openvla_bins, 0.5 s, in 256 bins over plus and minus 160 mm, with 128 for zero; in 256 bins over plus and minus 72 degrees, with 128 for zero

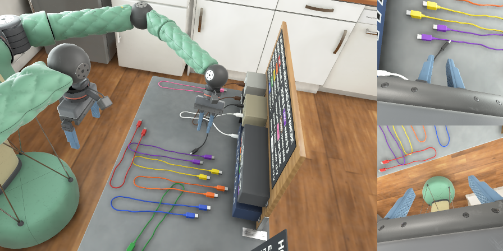R -280 7 784, -8 69 72, -23 69 -68, 110. L 59 12 1126, -21 95 24, -96 -25 13, 26. Camera 902, 8 -69 -72

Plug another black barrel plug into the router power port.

128 128 128 128 128 128 255 120 152 134 123 140 143 60
